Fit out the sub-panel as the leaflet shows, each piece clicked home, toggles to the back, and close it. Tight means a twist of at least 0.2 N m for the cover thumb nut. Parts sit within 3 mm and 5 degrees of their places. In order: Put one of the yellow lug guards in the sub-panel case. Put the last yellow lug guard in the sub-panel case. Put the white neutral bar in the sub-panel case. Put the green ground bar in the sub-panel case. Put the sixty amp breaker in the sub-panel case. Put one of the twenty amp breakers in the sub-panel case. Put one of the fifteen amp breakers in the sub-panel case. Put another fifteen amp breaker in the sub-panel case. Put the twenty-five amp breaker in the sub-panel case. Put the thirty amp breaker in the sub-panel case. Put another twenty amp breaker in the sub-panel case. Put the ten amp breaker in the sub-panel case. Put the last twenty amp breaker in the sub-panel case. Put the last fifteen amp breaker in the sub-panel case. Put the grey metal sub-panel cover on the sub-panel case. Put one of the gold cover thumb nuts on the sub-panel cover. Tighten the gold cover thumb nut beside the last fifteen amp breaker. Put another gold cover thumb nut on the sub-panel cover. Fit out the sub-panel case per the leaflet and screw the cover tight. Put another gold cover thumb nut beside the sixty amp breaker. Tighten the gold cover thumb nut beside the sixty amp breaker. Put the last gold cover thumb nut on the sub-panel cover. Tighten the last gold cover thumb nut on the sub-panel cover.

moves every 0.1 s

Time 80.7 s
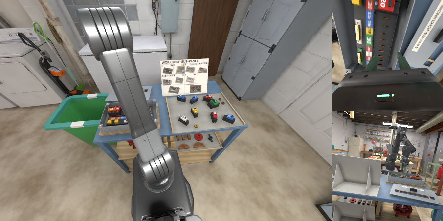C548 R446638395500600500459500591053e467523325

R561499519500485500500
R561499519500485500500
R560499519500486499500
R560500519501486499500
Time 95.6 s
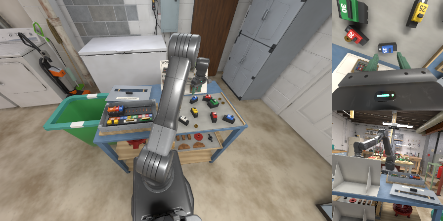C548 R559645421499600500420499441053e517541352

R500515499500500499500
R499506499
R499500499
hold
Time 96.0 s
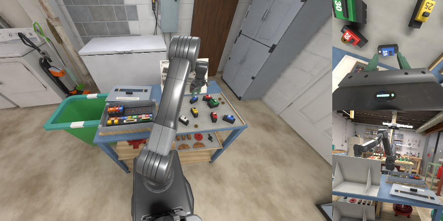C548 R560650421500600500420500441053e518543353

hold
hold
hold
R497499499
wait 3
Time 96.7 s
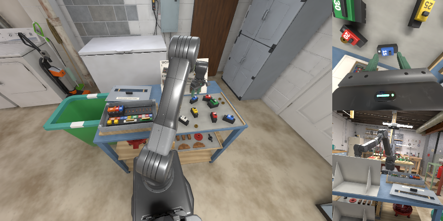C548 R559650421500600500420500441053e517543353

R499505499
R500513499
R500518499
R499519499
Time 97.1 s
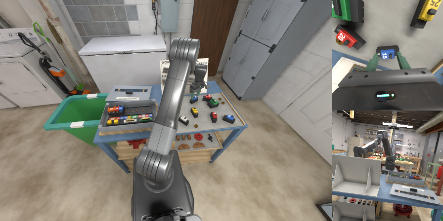C548 R559656421500600500420500441053e518545355

R499512498
R499504499
hold
R499499499500501500460
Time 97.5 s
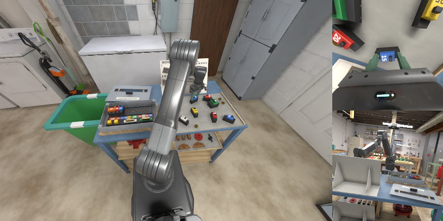C548 R559658421500600500419500441053e519546357

R500499499500501500460
R500499499500500500460
hold
hold
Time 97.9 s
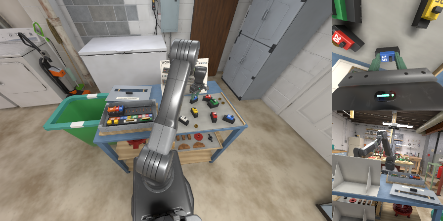C548 R559658421500600500419500441040e519546357

R499499499500500500460
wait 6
R499492499
R499483499
R499471499
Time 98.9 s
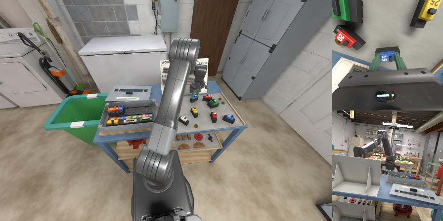C548 R559654421500600500419500441039e518545355

R499461499
R500455499
R499455499
R497460498500501500500
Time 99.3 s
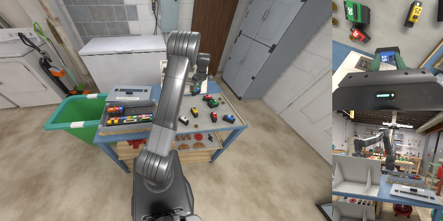C548 R559635421500600500419500441039e516538349

R493469497500503500500
R482481495500507500500
R470491492500513500500
R456497488500519500500
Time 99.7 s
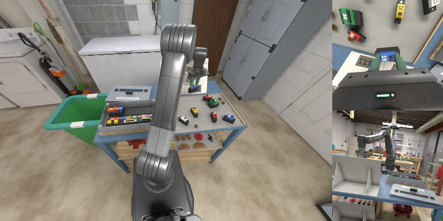C548 R549628418500600500411500454039e511533344

R445498485500524500500
R439498483500526500500
R438499483500527500500
R439499483500527500500
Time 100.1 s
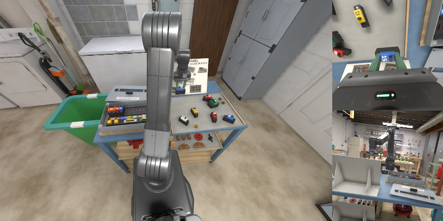C548 R523628411501600500400501493039e499525335

R439499483500527500500
R438499483500527501500
R438499484500527501500
R439499484500527500500
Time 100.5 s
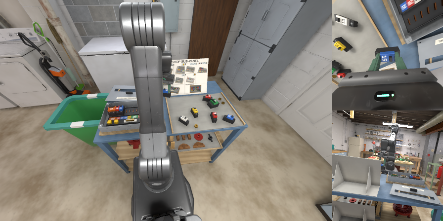C548 R496628404501600500406501533039e488521327

R439498484500528500500
R439498483501528501500
R439499483501527501500
R438499484500527501500
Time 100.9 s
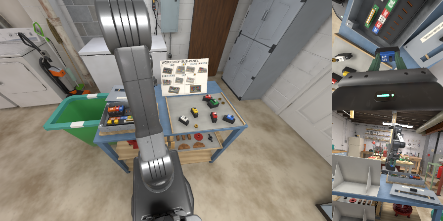C548 R470628397501600500427500569039e480519320

R438499484500527501500
R439499484500527501500
R439499484500527501500
R441499485500526500500
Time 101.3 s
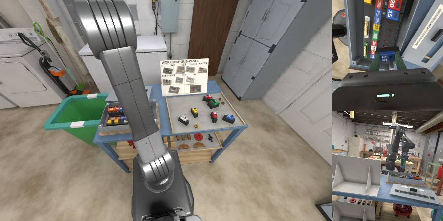C548 R443628389501600500461500592039e471519317

R446499486500524500500
R458502489500519501500
R471506493500513501500
R485515497500507501500
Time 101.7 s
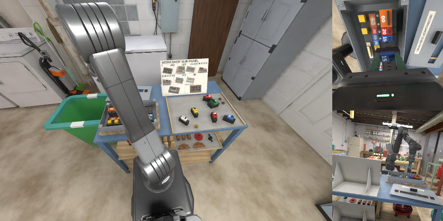C548 R426630385501600500485500599039e463521316

R495521499
R500516499
R501508499
hold
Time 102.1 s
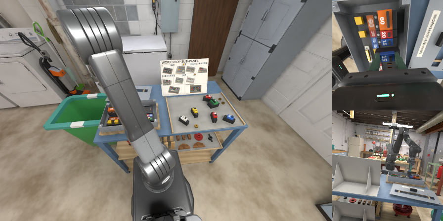C548 R426637385500600500486500599039e460523319

hold
R501499499500501500500
hold
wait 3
R502498500
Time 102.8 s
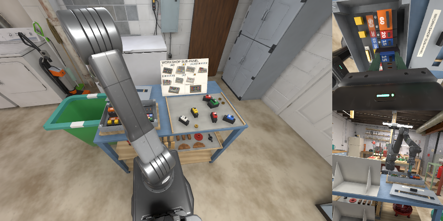C548 R426637385500600500487500599039e460523319

hold
R502499499
hold
hold
hold
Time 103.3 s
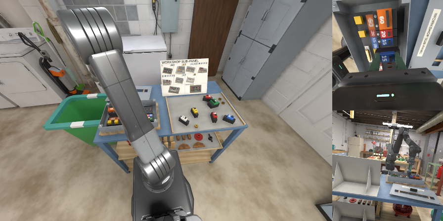C548 R426637385500600500487500599039e460523319

R500505500
R500513500500499500500
R499520500
R499523499
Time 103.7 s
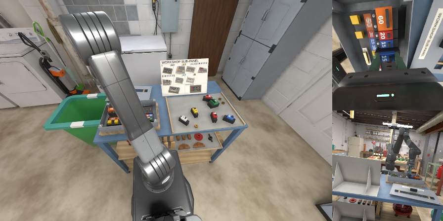C548 R425644385500600500486501599039e458525322

R500521499
R501517499
R501512499
R501509499
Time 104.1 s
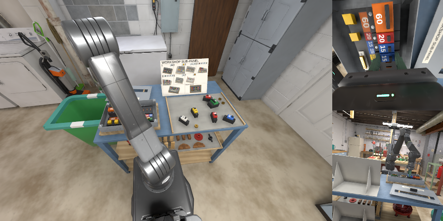C548 R425651385500600500486500599039e454527326

R501507499
R501506499
R501508499
R500511499
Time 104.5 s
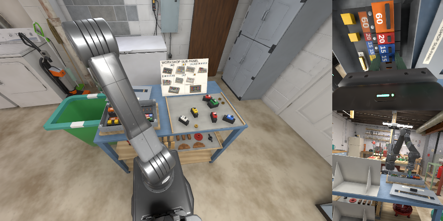C548 R425652386500600500486500599039e454528327

R501512499
R501513499
R501511500
R501509499
R501503499
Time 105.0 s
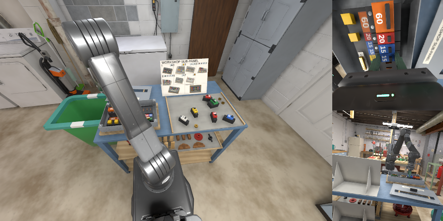C548 R425652386500600500486500599039e454528327

R501498499
R501497499
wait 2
R501498500
R501499500500500500514
R500500500
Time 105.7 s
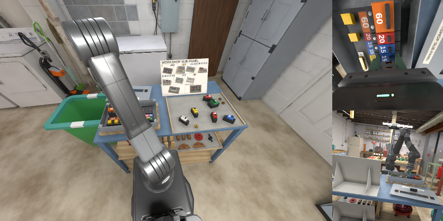C548 R425652385500600500486500599039e454528326

hold
hold
R501500499
hold
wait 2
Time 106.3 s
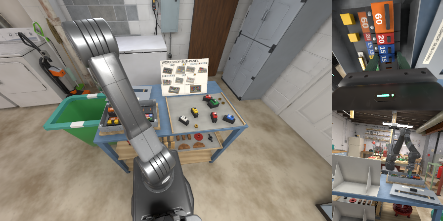C548 R425652385500600500486500599053e454528326

R501492499
R501484499
R501474499
R503469499
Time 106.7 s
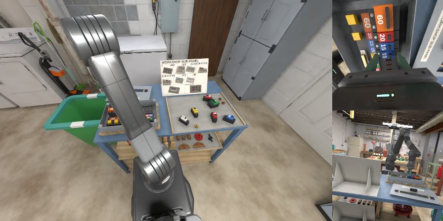C548 R425646385500600500486500599053e456526323

R511474499
R521485499
R535494499500499500500
R549498499500498500500
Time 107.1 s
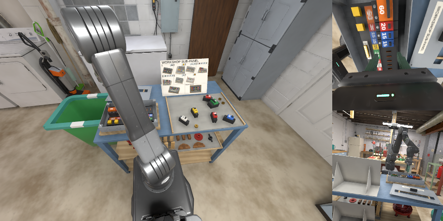C548 R434638385500600500486500599053e464521319

R558499499500498500500
R562499499500498499500
R564499498500497499500
R564500498
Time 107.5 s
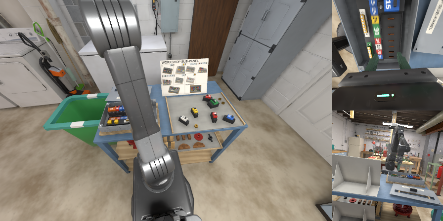C548 R460638385500600500482500598053e475518317

R564500499500498500500
R564500499500498500500
R564499499500498499500
R564499499500497499500
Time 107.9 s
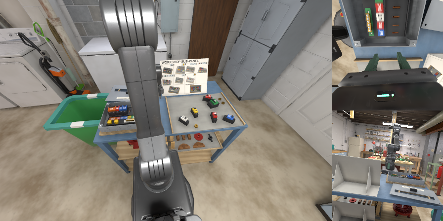C548 R488638385499600500479500598053e485517317

R564500499500497499500
R564500499500498499500
R564500499500498499500
R564499500500498499500
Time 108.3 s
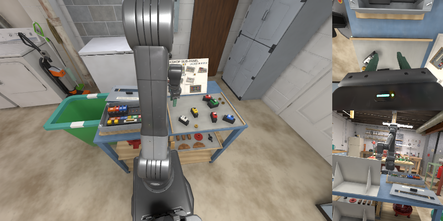C548 R516638385499600500475500597053e495518320

R563500499500498499500
R563500499500497499500
R558500500
R551503500500498499500
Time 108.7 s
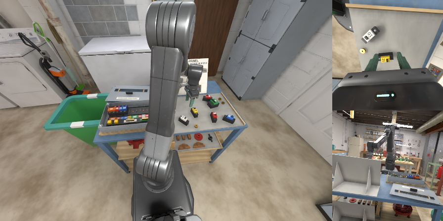C548 R543638385499600500472500596053e506521325

R537511500
R523520500
R510523499
R502521499
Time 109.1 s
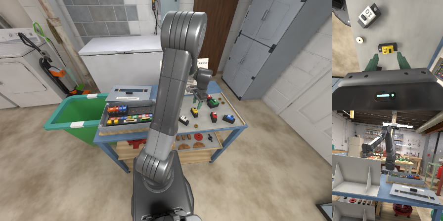C548 R555646386499600500471500596053e513525331

R499513499
hold
R499500499
hold
hold
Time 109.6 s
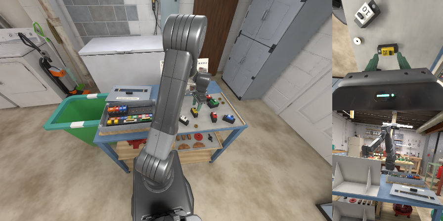C548 R555650386500600500471500596053e514527333

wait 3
R498499499
hold
R498499499
hold
hold
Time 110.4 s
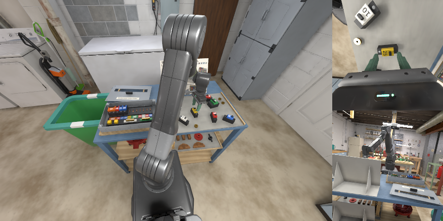C548 R554650386500600500471500596053e514526333

R500506500
R500513500
R500518499
R499519499
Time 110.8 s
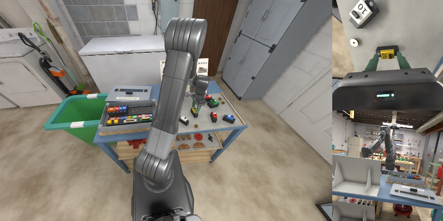C548 R555656386500600500471500596053e515529336

R499512499
R499504499
hold
hold
R499499499500499500460
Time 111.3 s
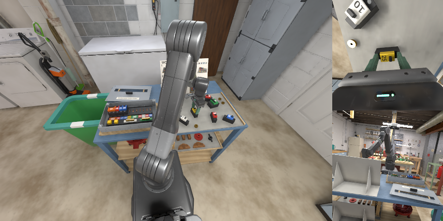C548 R555658386500600500471500596053e516530338

R499499499500499500460
R499499499500500500460
hold
hold
hold
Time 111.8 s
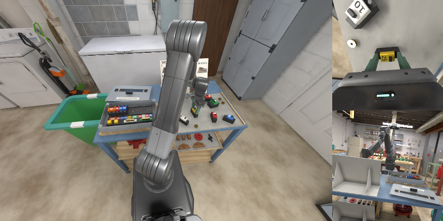C548 R554658386500600500470500596052e516530338

R500499499500500500460
R500499499500500500490
R499499499501500499490
R499499499501500499490
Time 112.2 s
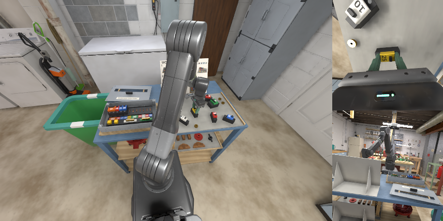C548 R555658386500600500470500596039e516530338

R499499499500500500500
hold
hold
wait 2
R499493499
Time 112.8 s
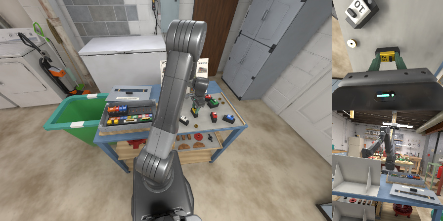C548 R555658386500600500470500596039e516530338

R499484499
R499471499
R499461499
R500455499
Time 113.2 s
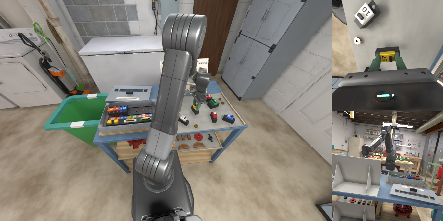C548 R554647386500600500470500596039e513525331

R499455499
R497461499
R493469500
R482481500500501500500
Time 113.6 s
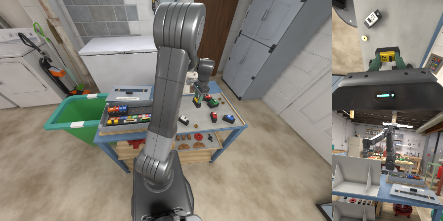C548 R553630386500600500470500595039e509520323

R469492500
R454498500500502500500
R443499500500502500500
R438499500500502500500
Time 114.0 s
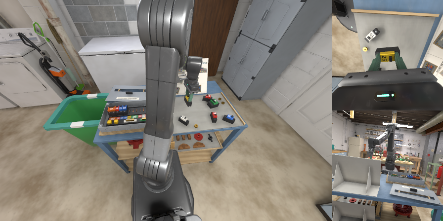C548 R535628386501600500473500596039e500517318

R436499499500503501500
R436499500500503501500
R436499500
R436500500500502500500
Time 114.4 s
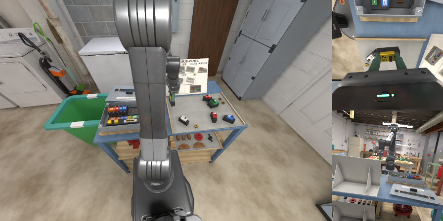C548 R507628386501600499476501597039e491515313

R436499501501503500500
R436499500501503501500
R437499500500502501500
R437499501500502501500
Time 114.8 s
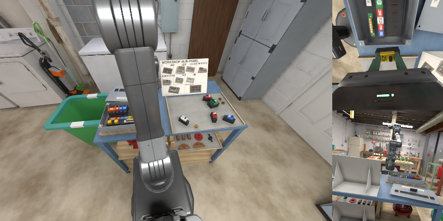C548 R479628386501600500480500598039e483515311

R436500501500503501500
R436500501500503501500
R437500501500502501500
R441499501500502501500
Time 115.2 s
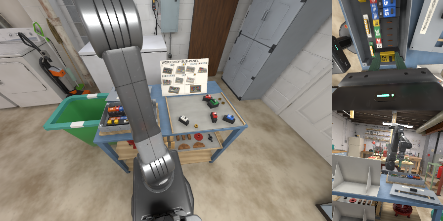C548 R451628386501600500484500599039e474517313

R447500500500502501500
R460503500
R474509500500501501500
R488516500
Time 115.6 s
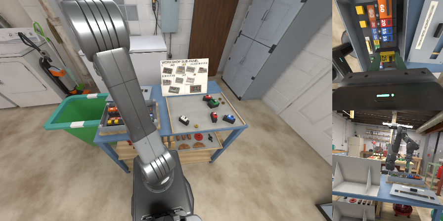C548 R433630386500600500486500599039e465520316

R496520500
R500515500
R501506500
hold
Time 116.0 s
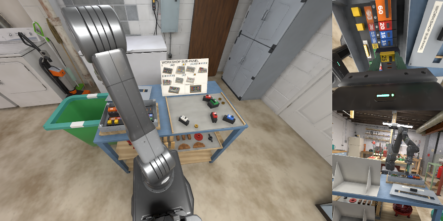C548 R432637386500600500486500599039e463522319

R501499499
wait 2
R501499499
hold
R502499499
R503499499
hold
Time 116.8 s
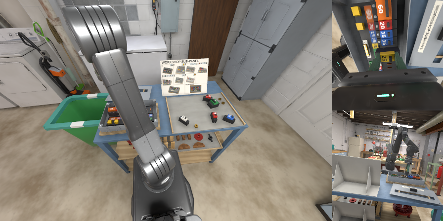C548 R432637386500600500486500599039e463522319

hold
hold
R500506499
R500513499
R499520499
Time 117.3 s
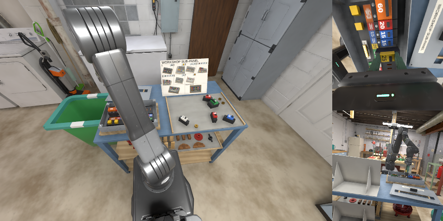C548 R432640386500600500486500599039e462523321

R499523499
R499521499
R500517499
R501512499
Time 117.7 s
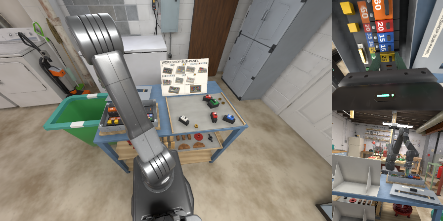C548 R432649386500600500486500599039e458526325

R501508499
R501506499
R501506499
R501509499
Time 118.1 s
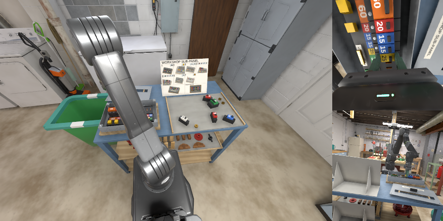C548 R432652386500600500486500599039e457527327

R501511499
R501512499
R501513499
R501511499
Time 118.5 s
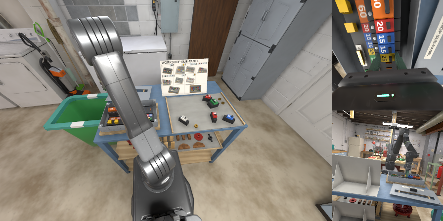C548 R431652387500600500486500599039e456527328

R501509499
R501503499
R501498499
R501497499
